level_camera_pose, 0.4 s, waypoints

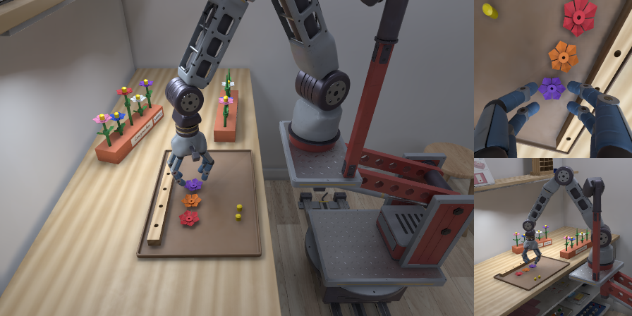R -125 605 713, 0 100 0, -93 0 -37, 45, tips 18 -31 146, 18 31 147, -18 31 147, -18 -31 146. Base. Camera 658, 1 60 80, 100 -1 0
R469651428500600500407500463045t500500500i500500500m500500500r500500500 B500500500

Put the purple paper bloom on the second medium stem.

R469660429501600500407501463046t500501501i500500499
